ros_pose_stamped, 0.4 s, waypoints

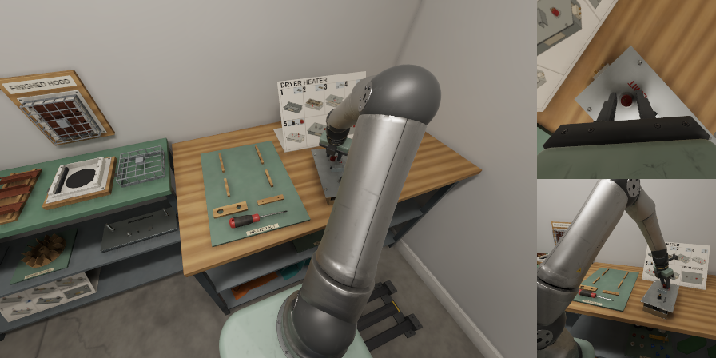R 513 -355 70, 20 -30 -93, -82 -57 1, 34. Camera 6 122 640, 63 -24 -74, -35 -94 0
pose: {position: {x: 0.5130, y: -0.3552, z: 0.0703}, orientation: {x: 0.872, y: -0.453, z: 0.163, w: 0.089}}
gripper: {position: 0.0345}

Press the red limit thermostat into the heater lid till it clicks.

pose: {position: {x: 0.5087, y: -0.3494, z: 0.0871}, orientation: {x: 0.874, y: -0.450, z: 0.163, w: 0.083}}
